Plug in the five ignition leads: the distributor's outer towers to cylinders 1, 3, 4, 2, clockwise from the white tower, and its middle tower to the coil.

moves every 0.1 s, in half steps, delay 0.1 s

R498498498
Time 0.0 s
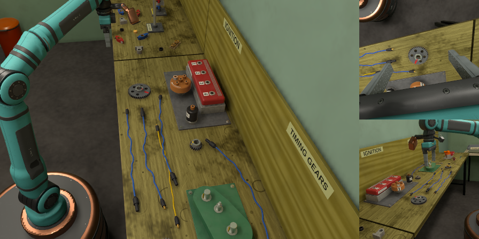C545 R420687569500600500482500598110

E506510
E521534
E543568
E565602
E580627
E586636
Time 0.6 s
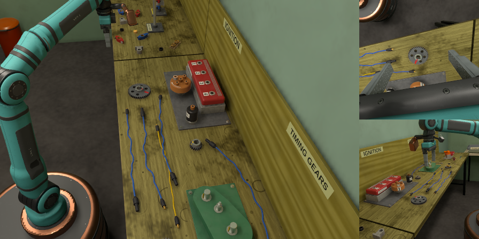C545 R420687569500600500482500598110

E580627
E564601
E541565
hold
hold
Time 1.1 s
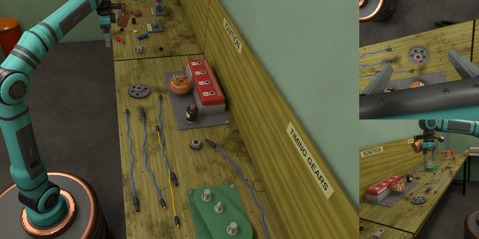C545 R420687569500600500482500598110

hold
hold
hold
hold
R510494488502494498460
R527492474507488497460
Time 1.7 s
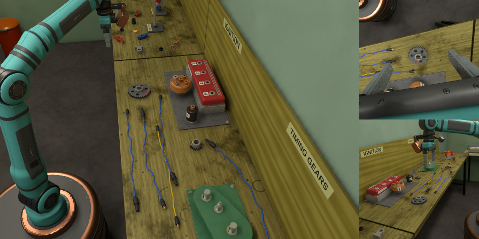C545 R420687569500600500482500598110

R556500454511476494460
R576514439514468493460
R593528426515460491474
R597536421516458490500
R600540420517456489500
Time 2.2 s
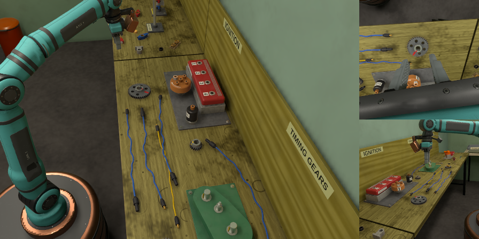C545 R434690558503600508462493592040

R601540418518456489500
R601542418519456490500
R599542418518458490500
R599542419517458490500
R598544421518458489500
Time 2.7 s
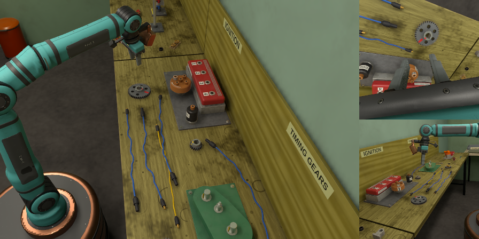C545 R456699541504597523434485573040

R599544420518458490500
R598544420519458491500
R600542420518458491500
R598542419518458490500
R597542420517458490500
